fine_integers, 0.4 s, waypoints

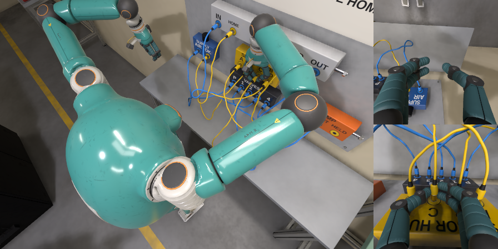R 535 -93 1039, 9 -1 -100, -9 100 -2, 9, tips 0 -16 145, 12 11 146, -12 9 146. L 341 328 1058, 13 0 -99, 0 100 0, 25, tips 0 22 145, 12 -20 146, -12 -21 146. Base. Camera 11 -368 1675, 26 44 -86, 72 -68 -13
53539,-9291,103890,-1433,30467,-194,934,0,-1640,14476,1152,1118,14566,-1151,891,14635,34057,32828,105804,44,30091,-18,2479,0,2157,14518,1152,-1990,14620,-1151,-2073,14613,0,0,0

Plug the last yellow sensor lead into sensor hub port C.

55236,-9244,103690,-1432,30513,-175,0,0,1700,12459,1151,-1377,13168,-1151,-1809,13135,34153,32861,105867,7,30127,-3,2486,0,2118,14517,1151,-1980,14610,-1151,-2085,14607,2,-14,0
